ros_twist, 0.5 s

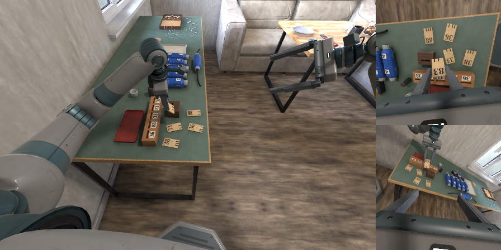R 705 -183 305, 20 81 -55, 91 6 42, 128. L 626 227 146, 20 2 -98, -93 -32 -19, 44. Camera 131 16 635, 62 14 -77, 22 -98 0

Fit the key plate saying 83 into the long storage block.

right_twist: {linear: {x: 0.000, y: 0.000, z: 0.000}, angular: {x: 0.00, y: 0.00, z: 0.00}}
right_gripper: {position: 0.128}
left_twist: {linear: {x: 0.059, y: 0.087, z: -0.005}, angular: {x: 0.63, y: 0.35, z: -0.08}}
left_gripper: {position: 0.034}
